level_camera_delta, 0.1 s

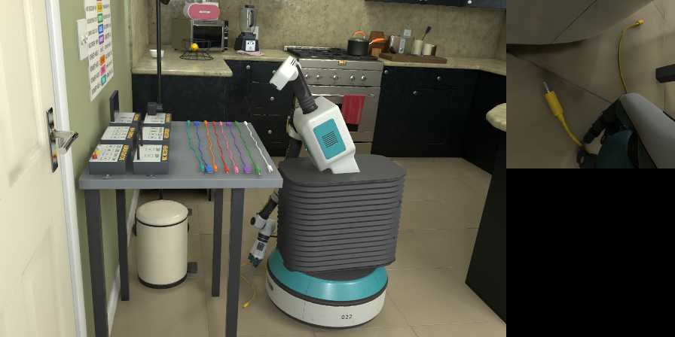R 92 1321 2128, -20 94 29, -22 25 -94, 3, tips 15 33 124, 16 58 125, 6 44 75, -10 40 66, -21 39 60. Base. Camera 1338, 2 34 94, 100 -6 0

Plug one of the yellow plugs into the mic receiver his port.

R500501506502500500504t500500500i499508502m500500499r500500499l500500500 B500500500
